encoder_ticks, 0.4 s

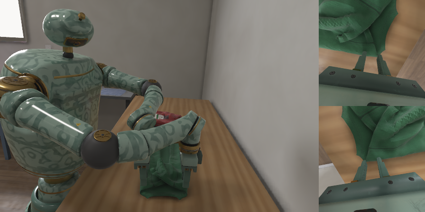R joints 85 17 -77 71 110 -113 -101, 586 -93 47, 0 0 -100, -18 98 1, 30. L joints 95 -10 -97 77 112 -100 130, 446 -123 48, 6 0 -100, 19 -98 1, 31. Torso joints 253. Base. Camera 600 -697 501, -18 94 -30, 98 21 5
3018,2240,1171,2858,3299,765,900,30,3130,1937,944,2928,3325,913,3522,31,253,0,0,2048

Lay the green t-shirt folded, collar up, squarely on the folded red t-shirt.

2988,2250,1169,2868,3264,792,886,30,3092,1916,935,2875,3295,935,3488,31,253,0,0,2048
